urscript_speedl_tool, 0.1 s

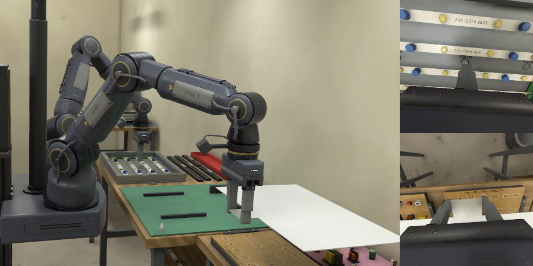R 100 317 956, 0 100 0, -35 0 94, 59. L -228 421 1918, 0 100 0, -34 0 94, 0. Base. Camera 465, 1 15 99, 100 -6 0

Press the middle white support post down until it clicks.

speedl(in_tool([0.000, 0.000, 0.000, 0.00, 0.00, 0.00]), a=5) # right
rq_move(140) # right
speedl(in_tool([0.000, 0.000, 0.030, 0.00, 0.00, 0.00]), a=5) # left
rq_move(255) # left
set_base([0.000, 0.000, 0.00])
